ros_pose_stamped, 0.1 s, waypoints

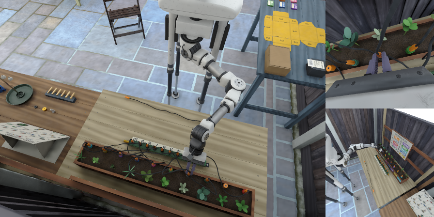R 918 165 164, 64 -1 -77, -2 -100 0, 12. Base. Camera 1146 114 1151, -48 -16 -86, -29 96 -2
pose: {position: {x: 0.9178, y: 0.1646, z: 0.1641}, orientation: {x: 0.940, y: -0.009, z: 0.342, w: 0.003}}
gripper: {position: 0.0125}
base: {forward: 0.0000, left: 0.0000, turn_left: 0.000}

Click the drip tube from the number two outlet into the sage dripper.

pose: {position: {x: 0.9178, y: 0.1645, z: 0.1560}, orientation: {x: 0.940, y: -0.009, z: 0.342, w: 0.003}}
gripper: {position: 0.0000}
base: {forward: 0.0005, left: 0.0002, turn_left: -0.001}
